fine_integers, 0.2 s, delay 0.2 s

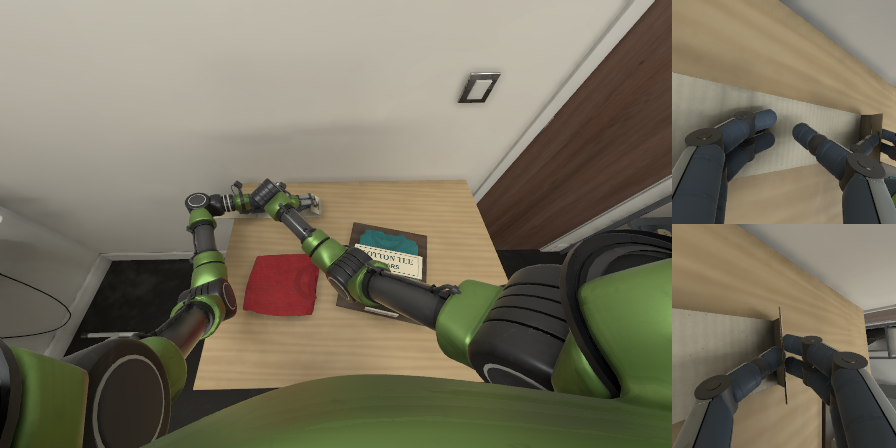R 639 3 47, 35 -75 -56, -8 -62 78, 0, tips 0 -7 145, 12 6 146, -12 5 146. L 671 176 29, 35 -58 -73, -10 -80 59, 15, tips 0 16 146, 12 -15 146, -12 -15 147. Base. Camera 101 -8 766, 51 -8 -85, -15 -99 0
63932,280,4663,21959,1042,4390,0,0,-725,14460,1151,578,14627,-1152,536,14608,67064,17613,2885,24564,276,4927,1461,0,1649,14558,1151,-1515,14644,-1152,-1529,14680,0,0,0

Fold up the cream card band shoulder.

63645,-1925,5223,24486,297,5122,0,0,957,13509,1152,-880,13951,-1152,-853,13958,67043,17571,2593,24563,278,4916,1941,0,1639,14495,1152,-1506,14622,-1152,-2536,14907,6,-3,0
